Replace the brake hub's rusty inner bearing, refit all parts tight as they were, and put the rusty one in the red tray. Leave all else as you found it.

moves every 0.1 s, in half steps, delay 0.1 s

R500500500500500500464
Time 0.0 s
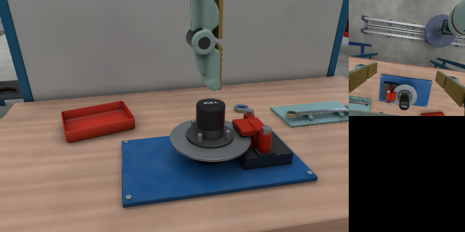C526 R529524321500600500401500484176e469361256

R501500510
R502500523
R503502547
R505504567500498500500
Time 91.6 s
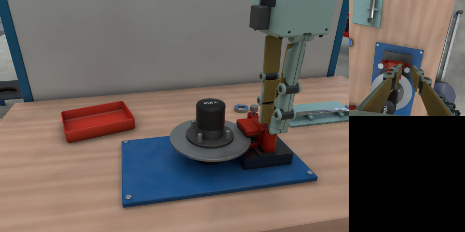C526 R545563375500600500519500402032e494398305

R500492500
R500474500
R498468507500500500540
R495478515500500500540
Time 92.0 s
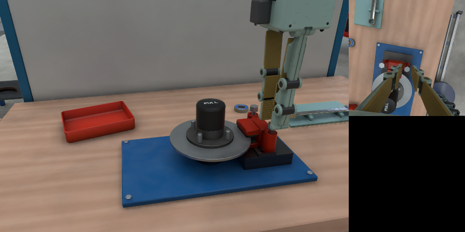C526 R545558375500600500519500402032e493396303

R495494527500502500540
R493498534500502500540
R495500535500502500540
R493504531500502500540
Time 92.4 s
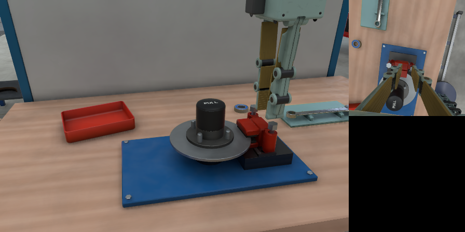C526 R543557382500600499518499402033e492398306

R495506524501502501540
R497508514501502501540
R500506506501502499540
R500502503501502499540
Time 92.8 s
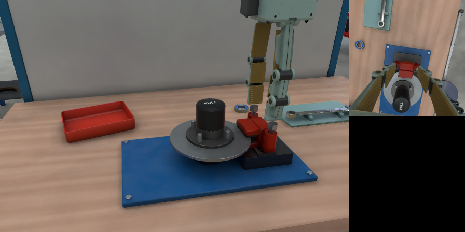C526 R543559385500600499517499401087e492400309

R500498500500500500540
R501500499500500500529
R500500500
R500500500
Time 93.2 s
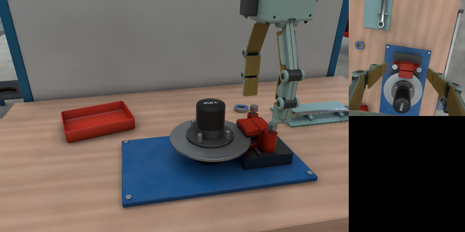C526 R543559385500600499516499401130e492400309

R501510501501498501500
R501530499501496501500
R501546499
R500550500
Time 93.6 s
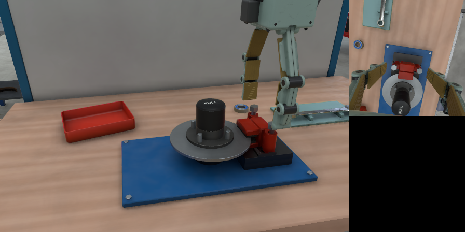C526 R543564385499600500518500402131e494403311

R500546500
R500536500
R499522499
hold
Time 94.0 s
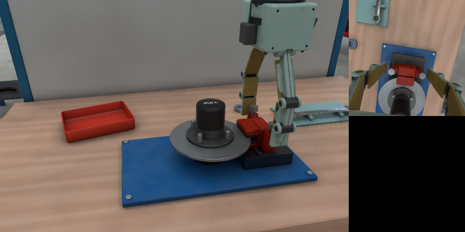C526 R543572385499600500518500402131e495407314

hold
hold
R500500500500500500473
hold
hold
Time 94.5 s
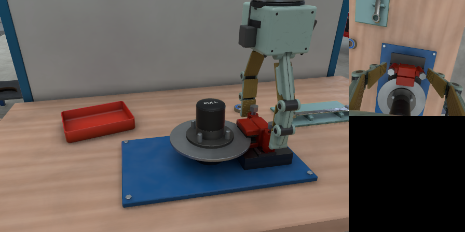C526 R543572385499600500518500402131e495407313

hold
hold
hold
hold
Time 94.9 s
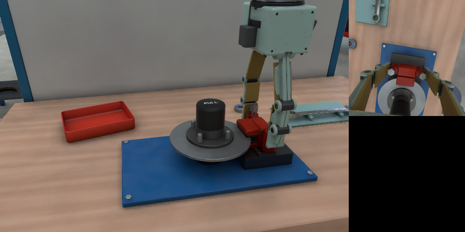C526 R543572385500600500518500402108e495407313

R501500499500500500493
R503500500500500500504
R507500502
R513500505
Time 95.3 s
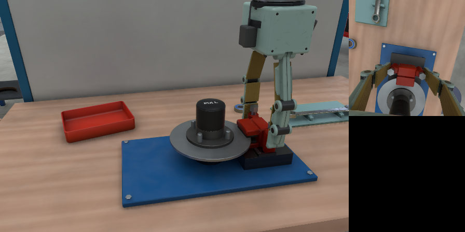C526 R543572385500600500518500402108e496407313

R518500505
R523500504500502500500
R523500504
R520500506501502499500
